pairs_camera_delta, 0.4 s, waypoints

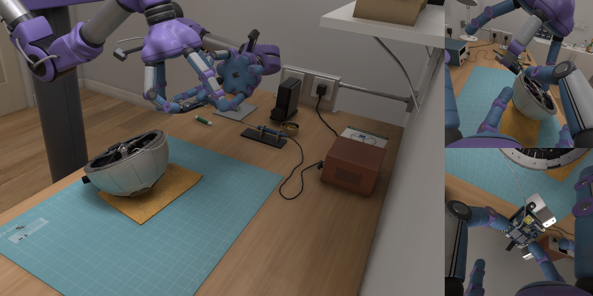R -74 -93 797, 27 91 32, 72 -41 56, 49, tips 0 -33 164, 123 0 175, 1 35 167, -116 0 177. L -31 -146 881, -59 42 -69, -38 -90 -22, 37, tips 0 28 179, 143 0 160, 0 -28 179, -144 0 160. Camera 1336, 8 -86 -50

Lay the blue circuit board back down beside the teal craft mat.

R: position x=+11 y=+35 z=-9 rotation rx=+3.7 ry=+10.9 rz=+6.1 grip=-15 thumb thumb_x=+0 thumb_y=+8 thumb_z=-5 index index_x=+6 index_y=+0 index_z=-4 middle middle_x=+0 middle_y=-14 middle_z=-7 ring ring_x=+0 ring_y=+0 ring_z=+0 | L: position x=+21 y=-20 z=+21 rotation rx=-0.2 ry=+0.1 rz=+0.1 grip=-1 thumb thumb_x=+0 thumb_y=+0 thumb_z=+0 index index_x=+3 index_y=+0 index_z=-3 middle middle_x=+0 middle_y=+0 middle_z=+0 ring ring_x=-3 ring_y=+0 ring_z=-3
